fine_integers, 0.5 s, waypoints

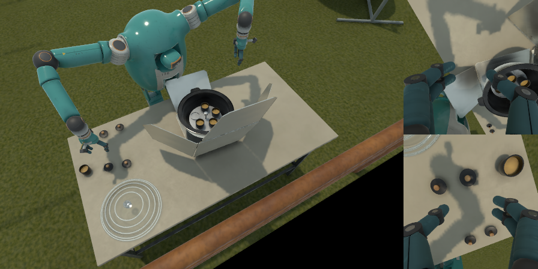R 304 -588 150, 4 0 -100, -63 -78 -3, 73, tips 0 -46 145, 12 44 147, -12 44 147. L 386 312 333, 0 0 -100, 82 -58 0, 51, tips 0 35 146, 12 -33 147, -12 -34 147. Base. Camera 1067 -485 1185, -41 32 -85, 62 79 0
30433,-58836,14998,-29484,10408,-610,7263,0,-4553,14541,1152,4433,14661,-1151,4408,14659,38585,31244,33297,-27855,-14419,11,5123,0,3487,14556,1151,-3337,14688,-1151,-3356,14683,0,0,0

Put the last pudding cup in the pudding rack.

28665,-71129,9435,-29214,11337,-215,7281,0,-4514,14534,1151,4468,14661,-1152,4493,14652,38593,31245,33249,-27850,-14416,20,5166,0,3456,14578,1151,-3369,14693,-1151,-3389,14688,2,10,-1
